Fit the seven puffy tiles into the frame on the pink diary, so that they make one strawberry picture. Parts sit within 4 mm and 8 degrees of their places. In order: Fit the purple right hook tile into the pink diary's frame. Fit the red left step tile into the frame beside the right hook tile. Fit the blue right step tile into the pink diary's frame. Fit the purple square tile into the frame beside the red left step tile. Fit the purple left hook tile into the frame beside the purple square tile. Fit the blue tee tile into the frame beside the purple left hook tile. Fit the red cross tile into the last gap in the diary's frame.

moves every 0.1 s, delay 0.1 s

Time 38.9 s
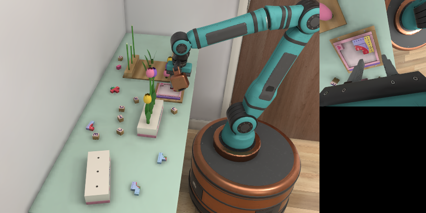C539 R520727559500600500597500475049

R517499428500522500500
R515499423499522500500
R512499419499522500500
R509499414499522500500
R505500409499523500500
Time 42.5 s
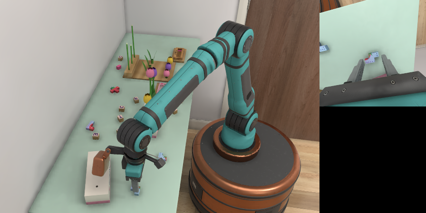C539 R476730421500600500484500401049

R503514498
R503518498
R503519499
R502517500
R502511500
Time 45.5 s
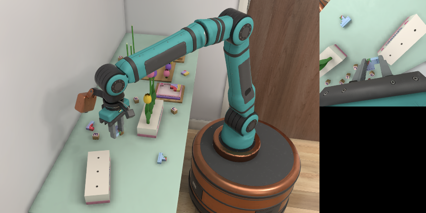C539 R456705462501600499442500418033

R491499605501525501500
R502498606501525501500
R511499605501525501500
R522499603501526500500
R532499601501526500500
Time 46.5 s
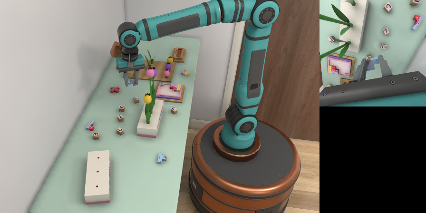C539 R471705542500600498403499477033

R567514569501525500500
R562528559501523499500
R555542549501520499500
R544552537501517499500
R534555527501513500500
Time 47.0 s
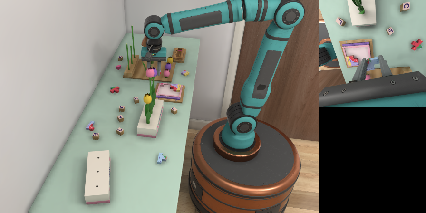C539 R493711565500600499400500505033

R523546517501509500500
R515534510
R508519505
hold
hold
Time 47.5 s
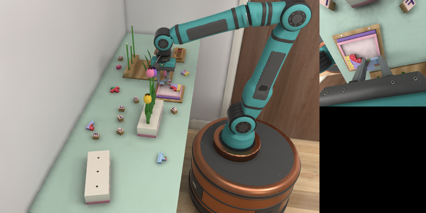C539 R502728572500600500402500518033

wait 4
R500500499
hold
hold
R500501498
R500502498
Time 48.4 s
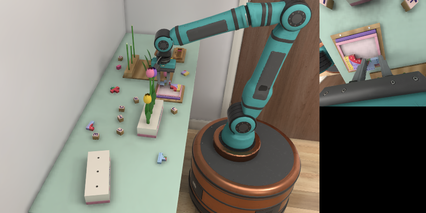C539 R502729572500600500402500518033

R500505498
R501506499
R501507499
R501506499
R501506499
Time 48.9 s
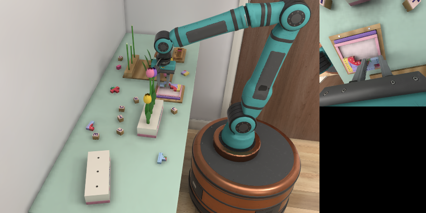C539 R502731571500600500402500518033

R501505500
R501505501
R500504503
hold
hold
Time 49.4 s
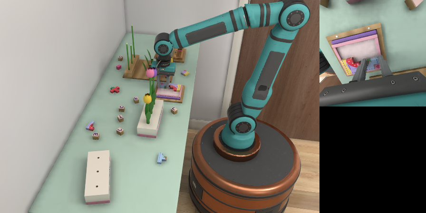C539 R502734572500600500402500518033

hold
R500500500
hold
hold
R500500500500500500510
R501500500500500500505
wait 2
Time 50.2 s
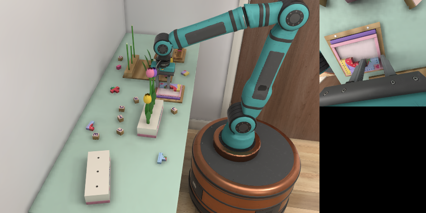C539 R502734572500600500402500518043

hold
hold
R500492500
R501484501
R505471506500503500500
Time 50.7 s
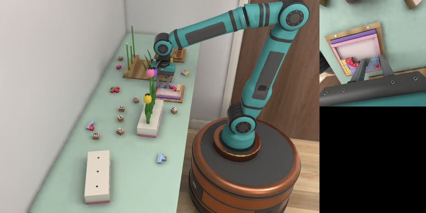C539 R502734572500600500402500518038

R512462514500507500511
R522463528500514500500
R531471542500519500500
R540483554500524500500
R546492561500526500500
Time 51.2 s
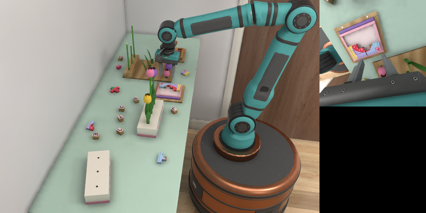C539 R508722581500600499405500531049

R549499565501528500500
R549504564501528500500
R543514557501526499500
R536523547501522499500
R525525533501515499500
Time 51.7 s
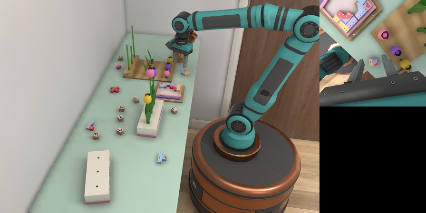C539 R526722604499600499422500563049

R516523520501509499500
hold
R504508503
hold
hold
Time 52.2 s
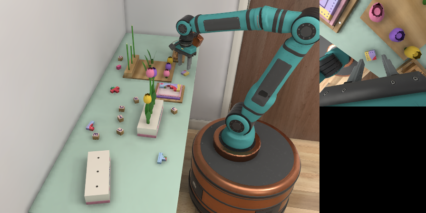C539 R531730610500600499429501571049

hold
R500499500
R501500500
R502503499
R504508497500501501500
R505514496
R505518496
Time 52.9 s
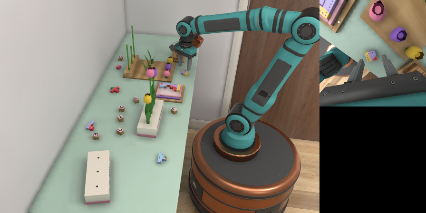C539 R531731610500600500429500571049

R504519497
R502517498
R501512499
hold
hold
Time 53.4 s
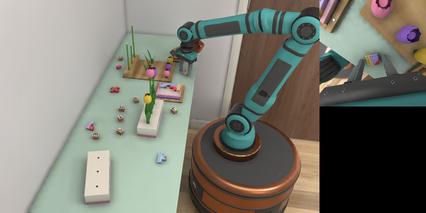C539 R532738609500600500430500571049

R501499500500500500480
hold
hold
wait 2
R501499500501500500494
hold
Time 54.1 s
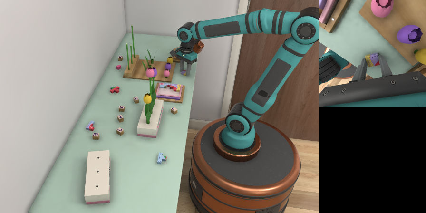C539 R532738609500600499430500571033

hold
R501499499500500500500
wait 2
R500491500500500500507
R500482499
R499469494500498500500
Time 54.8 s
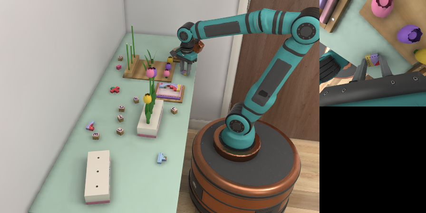C539 R532737609500600500430500571033

R497462486500495500500
R492466469500489500500
R487476452500482500500
R483487437499478500500
R481494430499476500500
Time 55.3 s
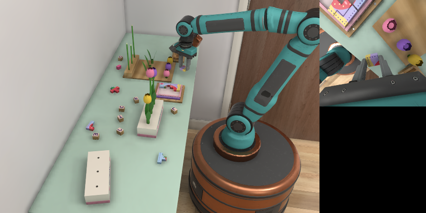C539 R529726600500600501422500562033

R480498426499475500500
R479500424499475500500
R479501426499475501500
R481504431498476501500
R484507442498479500500
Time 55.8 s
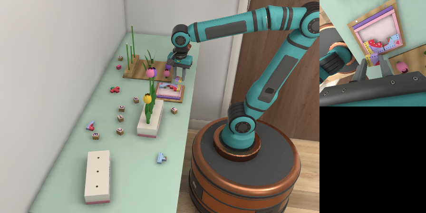C539 R521725572500600501406500534033

R490511459498485500500
R494513476
hold
hold
hold
